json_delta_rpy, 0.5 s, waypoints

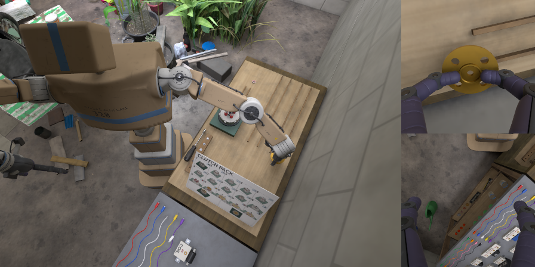R 340 -227 1274, 0 0 -100, 0 100 0, 126, tips 0 -74 146, 0 74 147. L 234 755 904, -7 20 -98, -75 64 19, 25, tips 0 24 130, 0 -18 131. Base. Camera 511 361 1961, -39 -2 -92, 5 100 -4

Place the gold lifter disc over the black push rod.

{"right": {"position": {"x": -0.5, "y": -0.2, "z": 0.2}}, "left": {"position": {"x": -80.1, "y": -69.8, "z": 31.0}, "rotation": {"roll": -2.5, "pitch": -1.9, "yaw": 1.8}, "grip": 0.08, "thumb": {"thumb_x": 0.0, "thumb_y": -5.4, "thumb_z": -2.1}, "index": {"index_x": 0.0, "index_y": 9.0, "index_z": -4.0}}, "base": {"forward": 0.0, "left": -0.1, "turn_left": 0.0}}
